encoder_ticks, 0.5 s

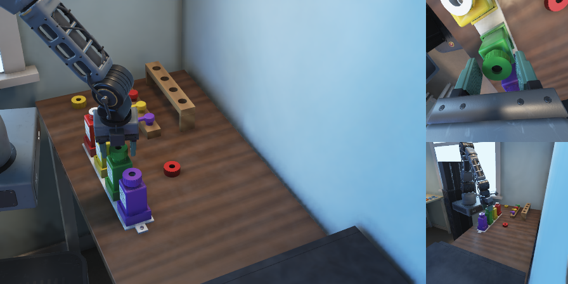R joints 16 10 132 13 41 -114, 375 -58 900, 1 15 -99, 100 -4 1, 54. Torso joints 458. Base. Camera 345 -1092 1728, 19 76 -62, 98 -20 5
2225,2158,3552,2201,2509,755,54,458,0,0,2048

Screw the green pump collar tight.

2205,2153,3558,2151,2491,813,56,458,0,0,2048
